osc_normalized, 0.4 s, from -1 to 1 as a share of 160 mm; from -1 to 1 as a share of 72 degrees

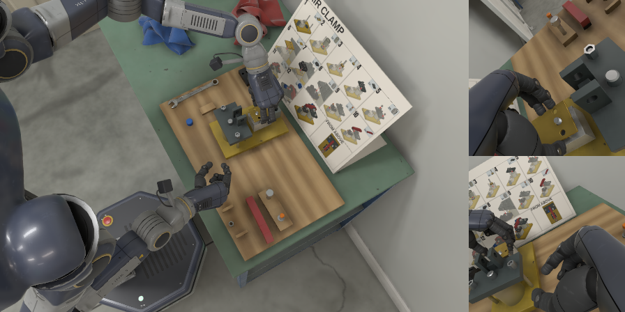R 373 -88 139, 50 73 -47, 83 -57 0, 10, tips 15 29 124, 15 64 125, 6 43 74, -10 40 66, -21 39 59. L 564 12 96, 1 -2 -100, 6 100 -2, 40, tips 15 -18 124, 24 -74 125, 7 -74 125, -10 -41 58, -22 -41 52. Base. Camera 267 -411 1049, 16 33 -93, 88 -48 -2

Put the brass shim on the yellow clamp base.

[0.000, 0.000, 0.000, 0.000, 0.000, 0.000, 0.80, 0.000, 0.000, 0.000, 0.000, 0.000, 0.000, 0.000, 0.000, 0.000, 0.000, 0.000, 0.000, 0.000, 0.000, 0.000, -0.001, -0.003, -0.023, 0.000, 0.000, 0.000, 0.47, 0.000, 0.000, 0.000, 0.000, 0.000, 0.000, 0.000, 0.000, 0.000, 0.000, 0.000, 0.000, 0.000, 0.000, 0.000, 0.000, 0.000, 0.000]
